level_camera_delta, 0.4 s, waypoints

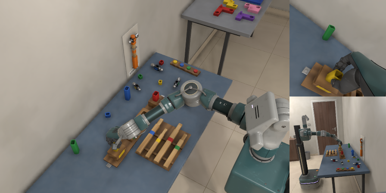R -203 1207 753, -1 100 -1, -83 0 55, 19, tips 16 30 124, 23 64 126, 6 64 126, -10 43 56, -22 42 51. Base. Camera 1304, -3 74 67, 100 4 0

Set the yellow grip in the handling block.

R500501500500500500489t500503499i500498499m500499499r500500500l501499500 B500500500
